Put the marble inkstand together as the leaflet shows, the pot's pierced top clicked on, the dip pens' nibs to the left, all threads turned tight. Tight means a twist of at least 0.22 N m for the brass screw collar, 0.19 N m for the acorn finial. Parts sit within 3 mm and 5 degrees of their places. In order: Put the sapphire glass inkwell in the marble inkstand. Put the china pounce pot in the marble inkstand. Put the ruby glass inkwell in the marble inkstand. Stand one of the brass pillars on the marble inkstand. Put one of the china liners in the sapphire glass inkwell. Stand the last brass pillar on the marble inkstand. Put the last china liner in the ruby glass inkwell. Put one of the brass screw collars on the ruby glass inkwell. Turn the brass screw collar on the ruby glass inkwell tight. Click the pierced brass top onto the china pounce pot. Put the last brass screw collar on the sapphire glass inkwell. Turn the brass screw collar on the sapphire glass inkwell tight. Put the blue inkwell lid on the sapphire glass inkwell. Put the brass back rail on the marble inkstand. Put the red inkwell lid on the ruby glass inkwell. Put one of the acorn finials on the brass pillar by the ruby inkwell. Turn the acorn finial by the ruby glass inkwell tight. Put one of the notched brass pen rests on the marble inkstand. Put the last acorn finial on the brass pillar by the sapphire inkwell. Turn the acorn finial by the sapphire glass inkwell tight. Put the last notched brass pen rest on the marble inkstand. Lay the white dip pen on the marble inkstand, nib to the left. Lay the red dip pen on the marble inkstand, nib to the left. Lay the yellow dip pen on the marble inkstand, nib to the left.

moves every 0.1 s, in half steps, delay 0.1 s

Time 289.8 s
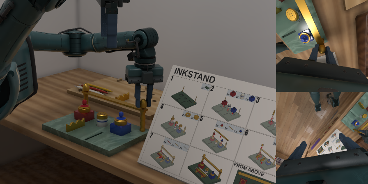C519 R485560502500600501482499598110e465520432 L508631591500600498600501510024e449592634

L500502500500598500500
L500502500499598498500
L498502501499598498500
L498502501499600498500
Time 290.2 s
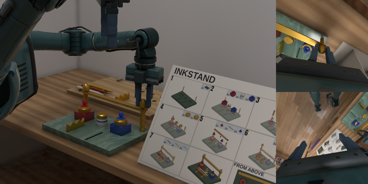C519 R485560502500600501482499598110e465520432 L508631590499600498582500443024e449591635

L498502501499600498500
L498502501499600498500
L498502501499600498500
L497502502499598498500
